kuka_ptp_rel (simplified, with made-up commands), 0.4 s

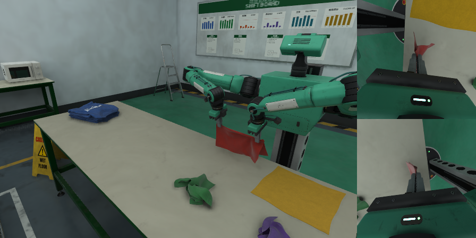R joints 114 71 -115 138 110 -90 -23, 319 -294 976, -31 1 -95, -95 5 31, 2. L joints 112 7 -109 116 123 -64 3, 327 -57 966, -31 1 -95, 95 -4 -31, 3. Torso joints 607. Base. Camera 1298 297 1459, -67 -64 -37, -69 72 0

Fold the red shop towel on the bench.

R: PTP_REL {A1 -0.39, A2 -1.40, A3 0.24, A4 -0.39, A5 0.36, A6 0.08, A7 -1.16}
R: GRIP(0.0)
L: PTP_REL {A1 0.23, A2 0.56, A3 -0.18, A4 1.43, A5 0.07, A6 0.83, A7 2.26}
L: GRIP(0.0)
